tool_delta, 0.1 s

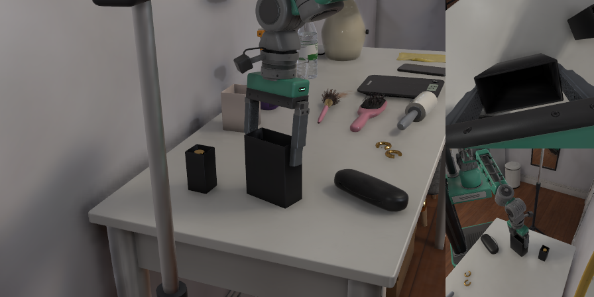R 70 452 1039, -10 99 -10, -71 0 70, 100. Camera 547, -2 39 92, 100 5 0

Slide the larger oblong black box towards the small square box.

R501502493499500505497
